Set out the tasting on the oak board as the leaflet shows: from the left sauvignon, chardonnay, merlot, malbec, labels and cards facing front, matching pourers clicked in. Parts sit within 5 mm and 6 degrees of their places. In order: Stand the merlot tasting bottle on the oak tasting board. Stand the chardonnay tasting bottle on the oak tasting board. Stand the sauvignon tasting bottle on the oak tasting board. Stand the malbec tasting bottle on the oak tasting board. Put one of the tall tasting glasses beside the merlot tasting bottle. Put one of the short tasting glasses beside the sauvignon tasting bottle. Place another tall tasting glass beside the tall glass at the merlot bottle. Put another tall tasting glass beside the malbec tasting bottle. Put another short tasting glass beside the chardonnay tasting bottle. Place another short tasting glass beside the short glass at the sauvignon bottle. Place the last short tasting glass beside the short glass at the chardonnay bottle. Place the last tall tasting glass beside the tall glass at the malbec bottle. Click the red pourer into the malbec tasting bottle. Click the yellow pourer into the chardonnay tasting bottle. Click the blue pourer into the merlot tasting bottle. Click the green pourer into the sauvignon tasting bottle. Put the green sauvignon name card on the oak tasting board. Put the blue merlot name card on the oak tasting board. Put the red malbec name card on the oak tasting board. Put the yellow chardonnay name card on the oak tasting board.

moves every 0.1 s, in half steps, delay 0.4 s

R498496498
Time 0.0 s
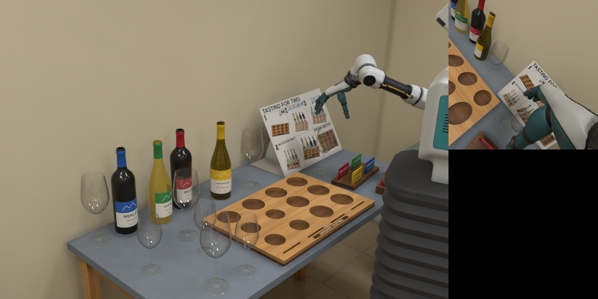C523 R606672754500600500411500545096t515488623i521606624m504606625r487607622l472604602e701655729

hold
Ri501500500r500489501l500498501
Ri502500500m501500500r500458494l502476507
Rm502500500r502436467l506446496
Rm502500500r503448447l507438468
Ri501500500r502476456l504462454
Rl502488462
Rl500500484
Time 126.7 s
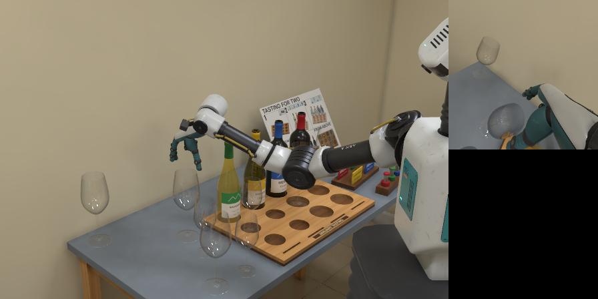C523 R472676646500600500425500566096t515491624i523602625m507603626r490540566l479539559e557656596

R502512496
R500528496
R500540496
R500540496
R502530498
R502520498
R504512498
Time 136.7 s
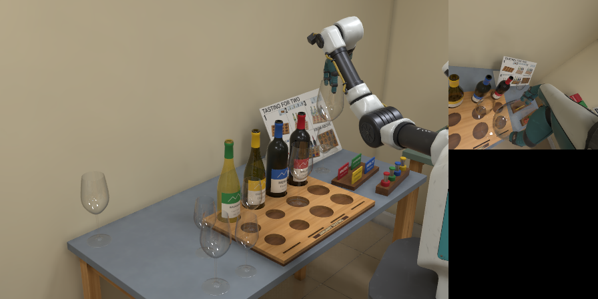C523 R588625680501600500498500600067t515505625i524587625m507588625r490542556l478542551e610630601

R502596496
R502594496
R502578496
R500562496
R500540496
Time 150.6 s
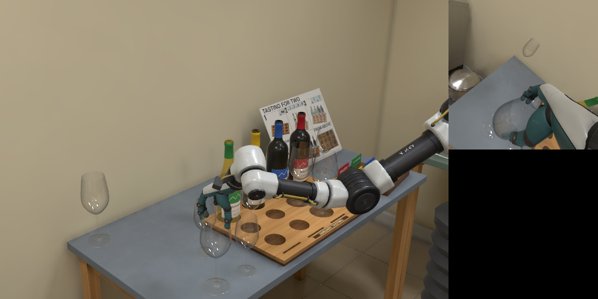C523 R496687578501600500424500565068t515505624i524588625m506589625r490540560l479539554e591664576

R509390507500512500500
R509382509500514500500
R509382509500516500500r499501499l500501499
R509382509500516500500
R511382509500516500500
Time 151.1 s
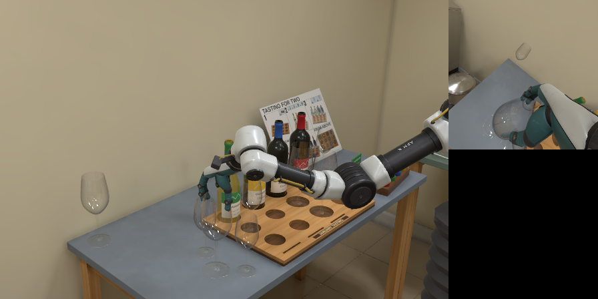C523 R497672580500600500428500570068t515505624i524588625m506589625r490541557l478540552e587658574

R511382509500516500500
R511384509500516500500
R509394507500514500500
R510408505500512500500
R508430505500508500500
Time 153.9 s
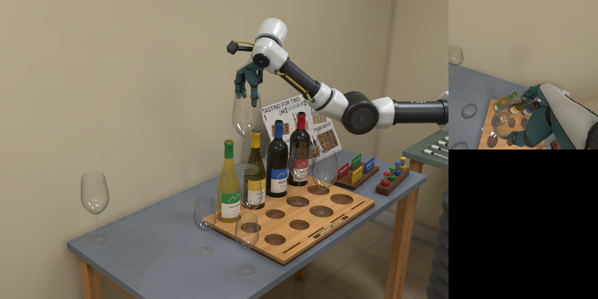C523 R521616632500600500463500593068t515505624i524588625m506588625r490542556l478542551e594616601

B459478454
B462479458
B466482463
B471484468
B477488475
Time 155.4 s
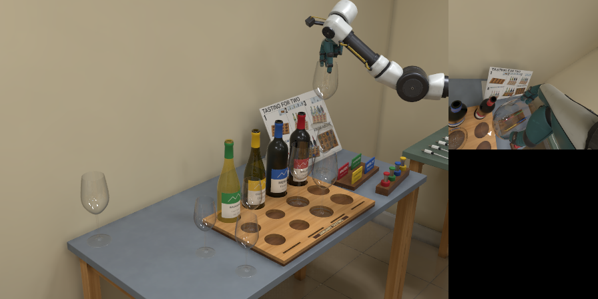C523 R591617719500600500496500600068t515505624i524588625m506588625r490542556l478542551e649616666

hold
R506502499
R510510503
R512528505
R510546505
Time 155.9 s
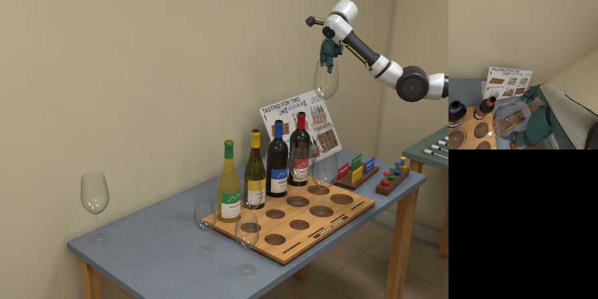C523 R591617720500600500496500600068t515505624i524588625m506588625r490542556l478542551e649617667

R508568503
R506582501
R506594501
R506596501
R506598499
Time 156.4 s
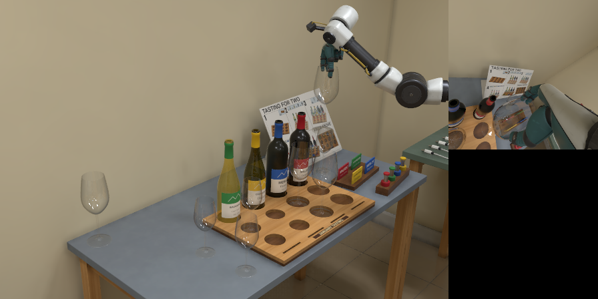C523 R592623721500600500496500600068t515505624i524588625m506588625r490542556l478542551e650623668

R506596499
R504594498
R502590498
R502578496
R502562496
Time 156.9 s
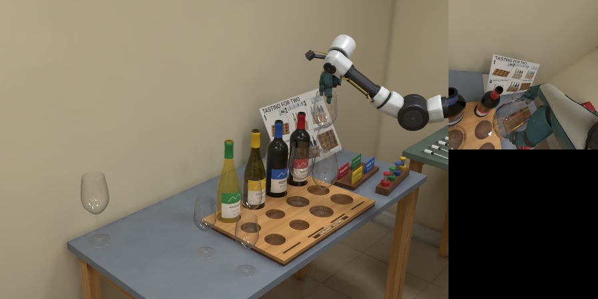C523 R593647722500600500496500600068t515505624i524588625m506588625r490542556l478542551e656643671

R502538498
R504522498
hold
hold
hold
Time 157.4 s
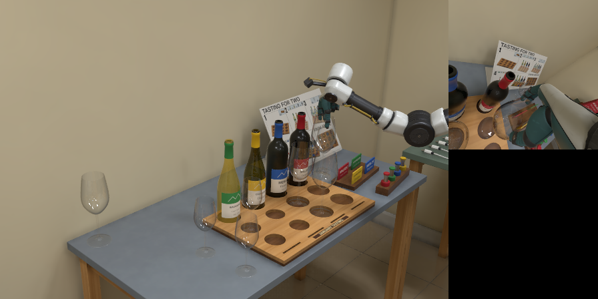C523 R593669722500600500496500600068t515505624i524588625m506588625r490542556l478542551e662656671

hold
hold
hold
hold
R502494498
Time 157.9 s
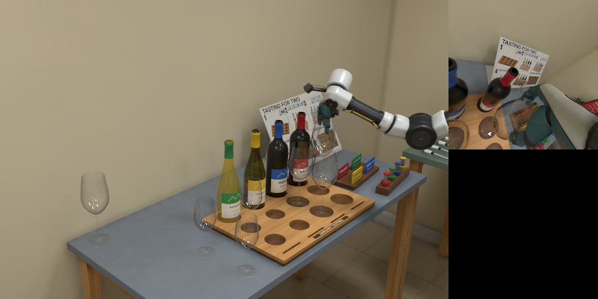C523 R593673722500600500496500600068t515505624i524588625m506588625r490542556l478542551e663658671

hold
hold
R502500498
R500508496
R500520496
R500530496
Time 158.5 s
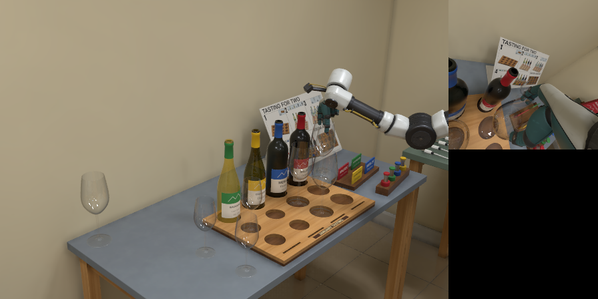C523 R593673722500600500496500600068t515505624i524588625m506588625r490542556l478542551e663658671

R500532498
R502530498
R502524496
R502520496
R502514496
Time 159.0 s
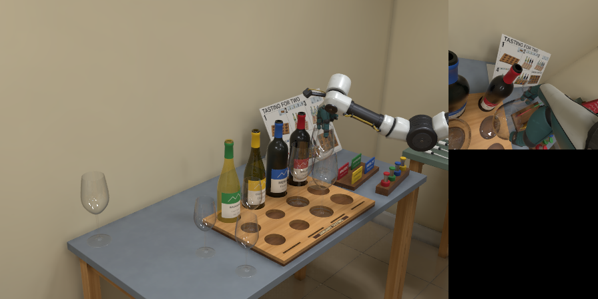C523 R593678722500600500496500600068t515505624i524588625m506588625r490542556l478542551e664659671

R502510498
R502504498
hold
hold
hold
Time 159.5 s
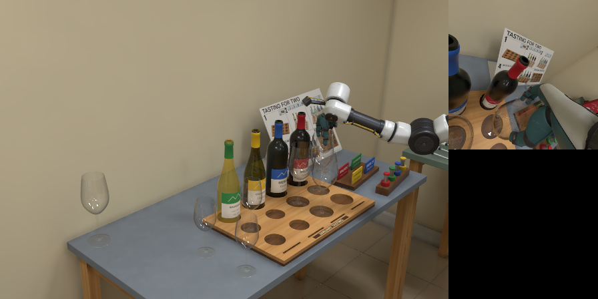C523 R593685722500600500496500600068t515505624i524588625m506588625r490542556l478542551e666662670

hold
R502498498t501515500i499492500m500493499
Rt499500500i500499500m500499500
Rt500498500i500502500m500502500
Rt500496500i500504500m500504500
Rt500490500i500511500m500511500r500499502l500499501
Rt500490500i500511500m500511500r501497503l501498505
Rt500494500i500506500m500507500r500499506l500499503
Rm500501500l501499506
R502490498t500501500r500500503
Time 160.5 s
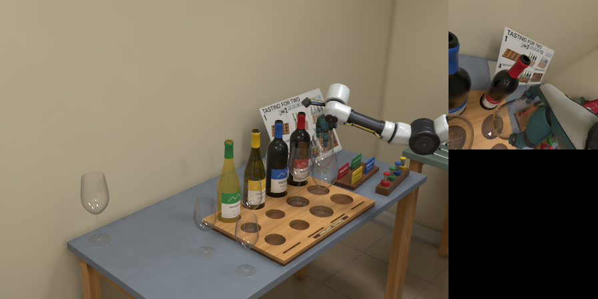C523 R593686722500600500496500600075t515501624i524592625m506592625r490542556l478542551e666662670

R502480498r500500502
R504464498r500500502l500499502
R504452500r500500502
R506450517500494500500r500500502
R512456539500488500500r500500502
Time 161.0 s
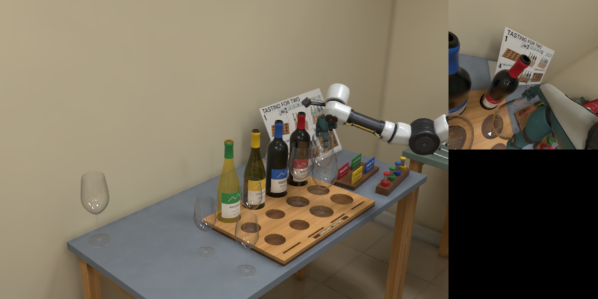C523 R593685722500600500496500600091t515494625i524600626m506600626r490540562l479540558e666662670

R519466568500480500500
R523478589500474500500
R528484601500470500500
R529490606500468500500
R527496605500468500500
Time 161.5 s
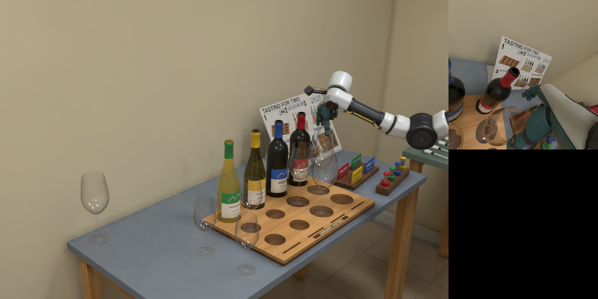C523 R594675727500600500491500600091t515494624i524600626m506600626r490540565l478539559e665659674

R527502607500468502500
R527512603502470502500
R528524599502472502500
R522540581502476500500
R516550558502482500500
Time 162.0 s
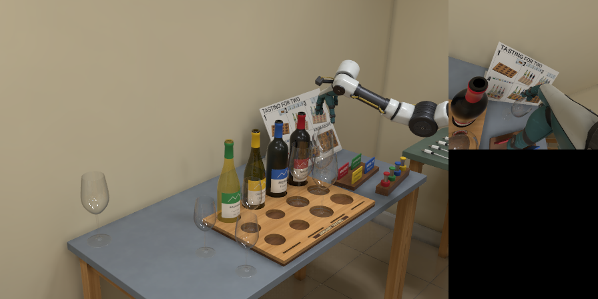C523 R600674754501600499465501594091t515494624i524600626m506600626r490540566l478539559e674655692

R511550531500490502500
R507538513500496502500
R504522500
R503508494502500500500
hold
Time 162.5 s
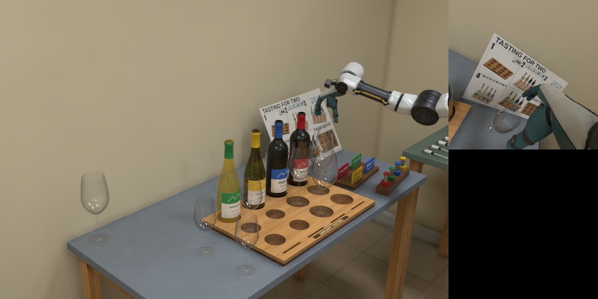C523 R605683775501600500446501584091t515494624i524600626m506600626r490540566l478539559e678648701

hold
R504496496
hold
hold
hold
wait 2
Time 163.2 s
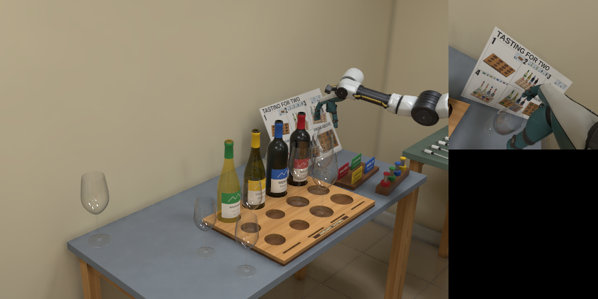C523 R605688776500600500445500584091t515494624i524600626m506600626r490540566l478539559e679648701

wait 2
R504502496t500505500i500496500m500496500
R504512496
R504528496i500496500m500496500
R504538498t500506501i500498500m500497500
R504538498t500501500i500501500m500500499
R504528496t500509501i499497501m500496500r500500499l501500499
R504518496t500498499i500500499m501500500r500500501l501500500
R504512496i500499499m500500501
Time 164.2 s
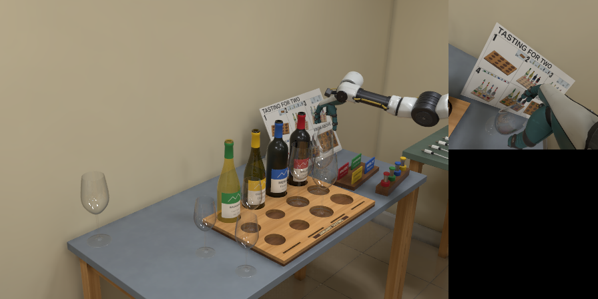C523 R606692776500600500445500584082t515499625i524595626m506596626r490540566l478539559e679649701

Ri500501499m500502500r500500501l500500501
hold
Rt500499500
hold
hold
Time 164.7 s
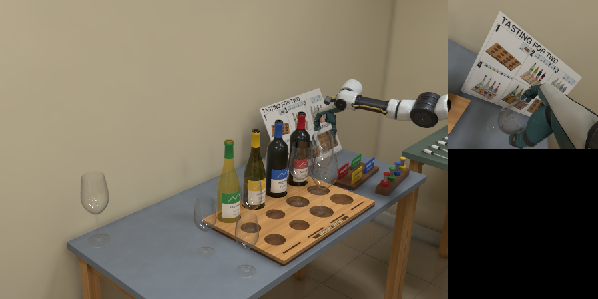C523 R606699777500600500445500584079t515500624i524594625m507594626r490540566l479539559e677649699

Rt500506500i500494500m500495500
hold
Rt500506500i500494500m500495500
Rt500505500i500494500m500495500
Rt500506500i500494500m500495500
Ri500494500m500495500
Rt500505500i500495500m500495500
Rt500505500i500495500m500495500
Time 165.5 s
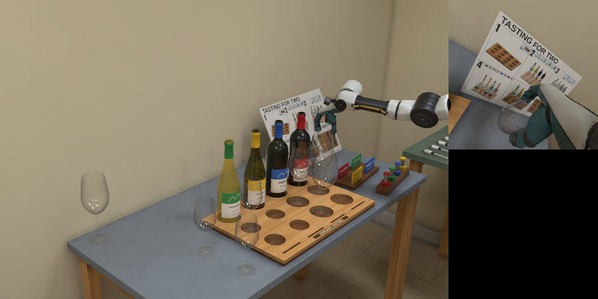C523 R606699777500600500445500584070t515504624i523589625m506590625r490540566l479539560e677649699

Rt500500501i500500501m500495500
Rt500499500m500495500
R505496494t500506500i500497500m500498500r500500499
Rt501519498i499491499m500494499r500500497l500501498
Rt502529495i499486498m500489497l501500497
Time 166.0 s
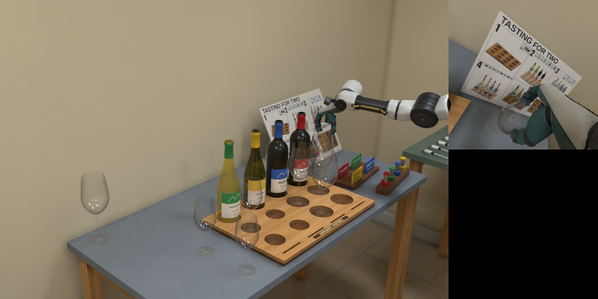C523 R606699777500600500445500584057t515510624i524582625m506583625r490540566l479539560e677649699

Rt502530494i499485498m500487496r500500497l501500497
Rt502530494i499483498m500485496r500500497l501501497
Ri499483497r500500497l501500497
R504492496r500500497l500500498
R505486494500498500500r500500497l500500498
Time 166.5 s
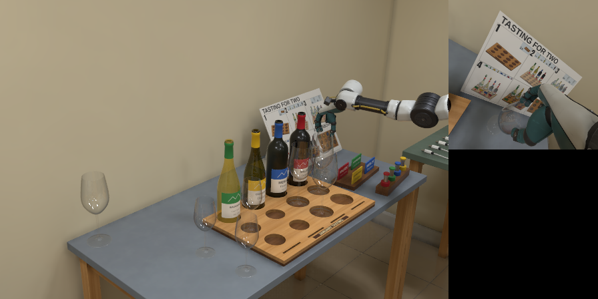C523 R606699777500600500445500584054t515512624i524581626m506581625r490540564l479539558e677649699

R503474492
R503460486500496500500t503531494i498484498r500501497l500501498
R505444476500492500500
R504428466500488500500
R504412458500486500500r499501499l500501499
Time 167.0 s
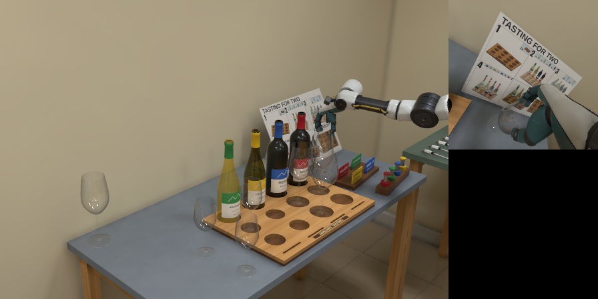C523 R605698776500600500444500583053t515512624i524580625m507580625r490540559l479540554e678650700

R503402450500484502500
R502398446500482500500
R500394442500480500500t504531493r500502499l500501499
R500394442498478500500
R500398444498478500500
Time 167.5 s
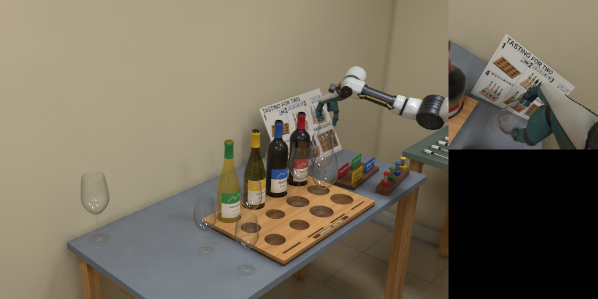C523 R605683769500600500438500578053t515512625i524581626m507580625r490541557l478541552e684653703

R500396444500480500500
R500396442500480500500
R500398442498480500500
R502400442498480500500
R502408446500480500500
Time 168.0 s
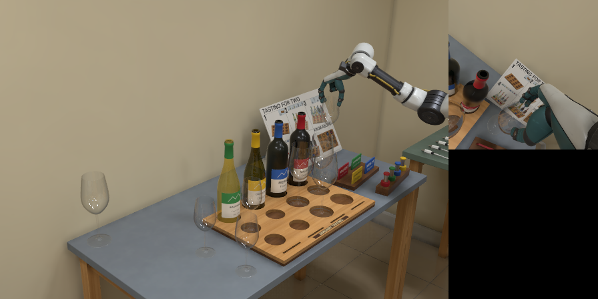C523 R605658756500600501425500566053t516513624i524581626m507580625r490543556l478542551e686649707

R501422454500484500500t501530493
R502440466500488500500
R503460476500492500500
R501476486
R503488494500498500500
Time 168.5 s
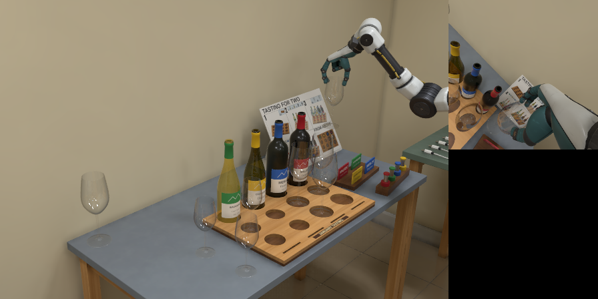C523 R604635742500600501415500552053t516513624i524581626m507580625r490543556l478542551e677642704

hold
hold
hold
R502494496
hold
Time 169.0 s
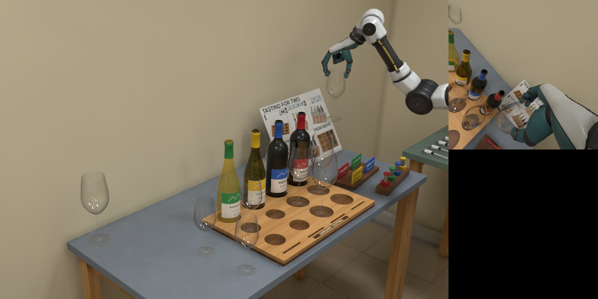C523 R604628738500600501412500548053t515513624i524581626m507580625r490543556l478542551e672638701

B502502503
B510507511
B520515523
B529523534
B535528542
B538531546
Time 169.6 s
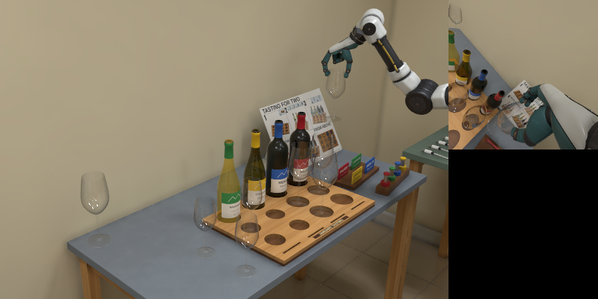C523 R604628738500600500412500547053t515513624i524581626m507581625r490543556l478542551e672638700

B537530545
B535528542
B529523535
B519515524
B509507512
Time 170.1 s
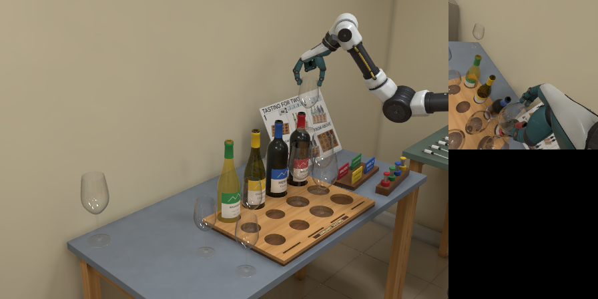C523 R571628705500600501406500535053t515513624i524581626m507581625r490543556l478542551e644638677

hold
hold
hold
hold
hold
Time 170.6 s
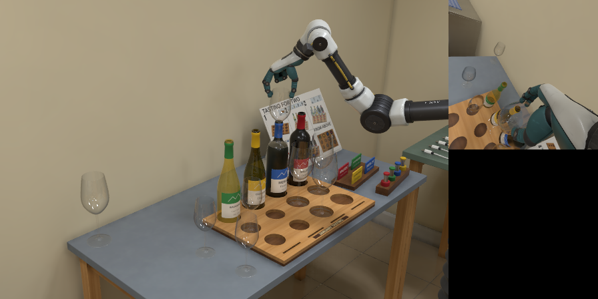C523 R547628675500600501403500525053t515513624i524581626m507581625r490543556l478542551e624638658

hold
hold
hold
hold
hold
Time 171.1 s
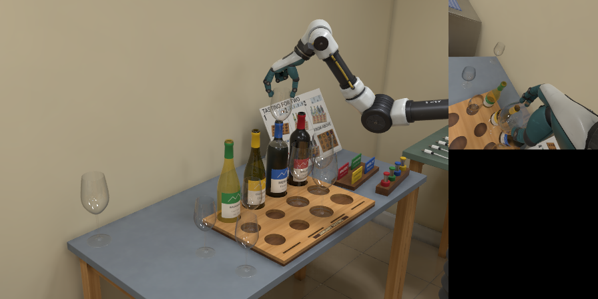C523 R548628676500600500403500525053t515513624i524581626m507581625r490543556l478542551e623638656

R502502496
R502514496
R504532496
R504548498
R504568498
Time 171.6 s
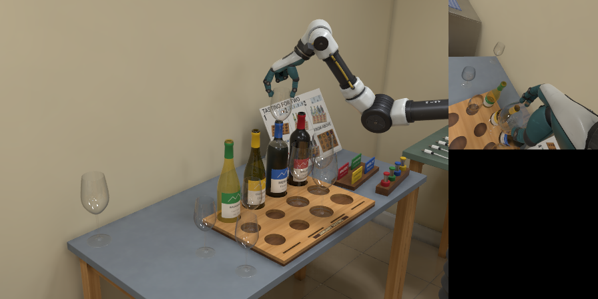C523 R548628676500600501403500525053t515513624i524581626m507581625r490543556l478542551e623638657

R504582498
R504592498
R504596498
R502598498
R502598496
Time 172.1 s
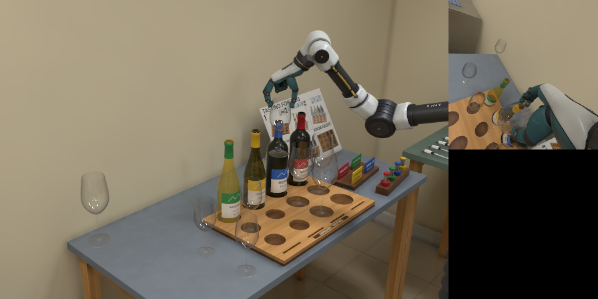C523 R548638676500600501403500525053t515513624i524581626m507581625r490543556l478542551e629644661

R502596496
R504590498
R504576498
R502560498
R502540498
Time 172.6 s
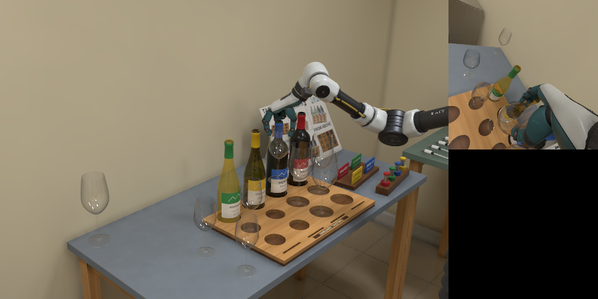C523 R548664676500600501403500525053t515513624i524581626m507581625r490543556l478542551e642655669

R502524498
R502508498
hold
hold
hold
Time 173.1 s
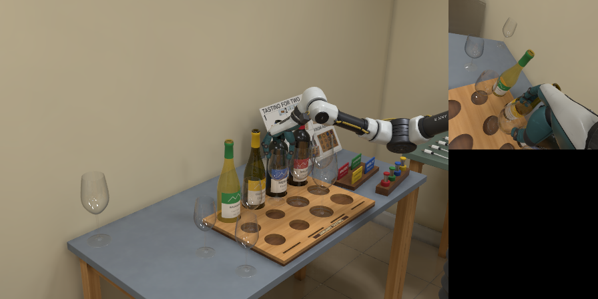C523 R548683676500600500403500525053t515513624i524581626m507581625r490543556l478542551e648662669

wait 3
R500496498
Rt503530494
hold
R502494498
hold
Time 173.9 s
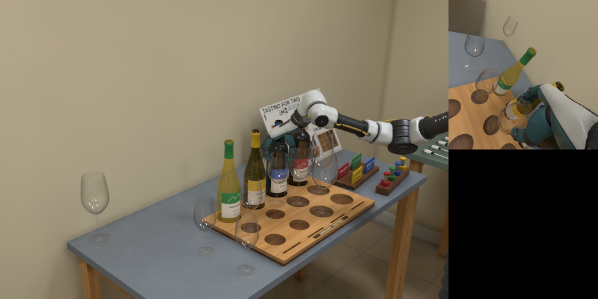C523 R548684676500600501403500525053t515513624i524581626m507581625r490543556l478542551e648662668

hold
R502500498
R502508496
R501522494
R501530492
R501532494
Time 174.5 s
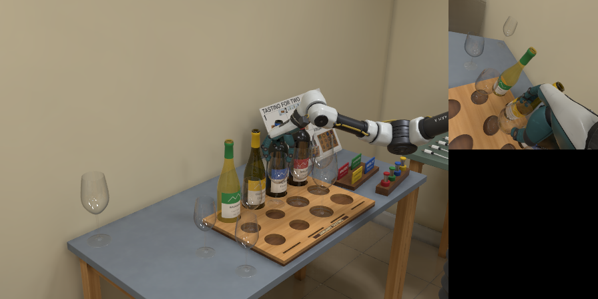C523 R548684676500600501403500525053t516512624i524581626m507580625r490543556l478542551e648662668

R502528498
R502524498
R502520498
R502514498
R502510498
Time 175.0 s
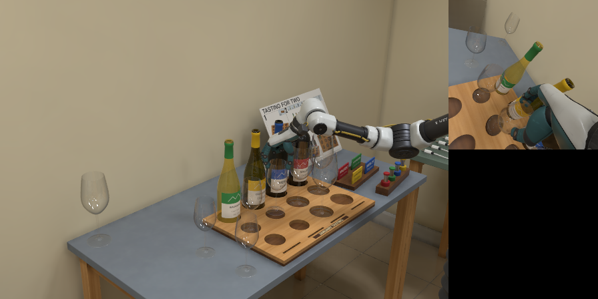C523 R547692675500600501403500525053t516512624i524581626m507580625r490543556l478542551e649665666

R502504498
hold
hold
hold
hold
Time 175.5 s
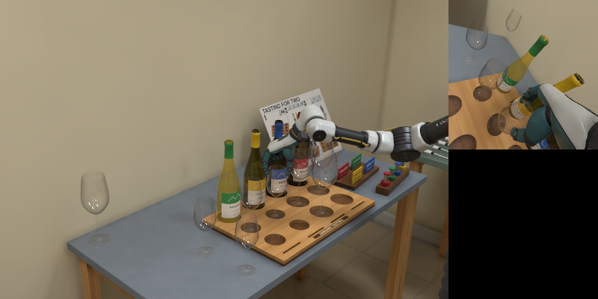C523 R547697675500600501403500525053t516512624i524581626m507580625r490543556l478542551e650667665

R502498498t501516498i499492499m500493499
Rt501500500i500499500m500499500
Rt500498500i500502500m500502500
Rt500496500i500504500m500504500
Rt500490500i500511500m500511500r500499502l500499501
Rt499485499i500516499m500516499r500500504l501498505
Rt499490500i500509500m500511500r500499504l500499503
Rt499497500m500503500r500498506l501498505
Rr500498505l500500503
Rr500499504l500500503
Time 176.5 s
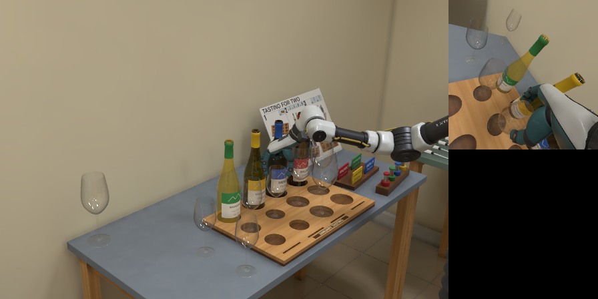C523 R547697675500600501403500525064t516507624i524586626m507586625r490543556l478542551e650667665

R502490498r500500502l500500502
R502480498r500500502
R502466496
R501450494l501500501
R490446481500496500500
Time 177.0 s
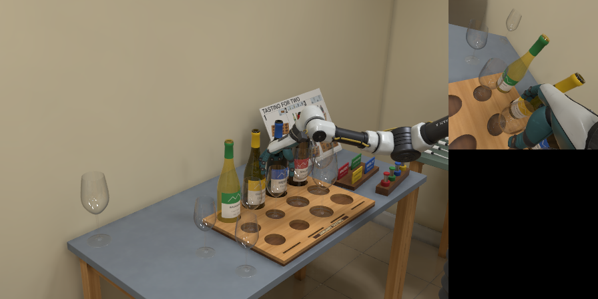C523 R547697675500600501403500525082t515498624i524595626m507595625r490540564l478540557e650667665

R474450461500492500500
R458464437500488500500l500499501
R446472418500484500500
R439478407500482500500
R436484403500482500500
